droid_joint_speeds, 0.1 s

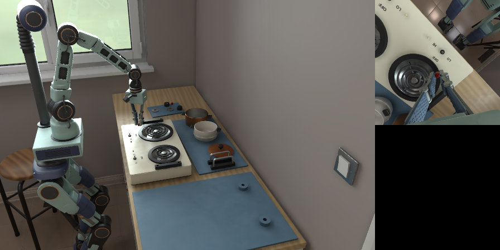R joints -24 10 -20 124 5 47 -60, 402 39 134, 1 1 -100, -87 49 0, 14. Torso joints 353. Base. Camera 268 -1572 1009, 21 84 -49, 97 -25 0

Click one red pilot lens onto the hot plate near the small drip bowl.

[0.41, -0.20, -0.21, 0.19, -0.06, 0.00, -0.58, 0.95, 0.000, 0.000, 0.000, 0.00]
